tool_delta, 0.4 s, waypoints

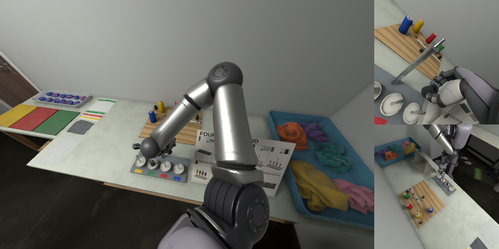R -89 529 309, 0 100 1, 40 -1 92, 17, tips 12 24 104, 21 53 105, 5 54 105, -8 36 47. Base. Head -45 49. Camera 717, 0 75 66, 100 0 0

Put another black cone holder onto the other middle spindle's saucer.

R520466537501500495485t502509497i499496499m500495498r500499501 B500500500
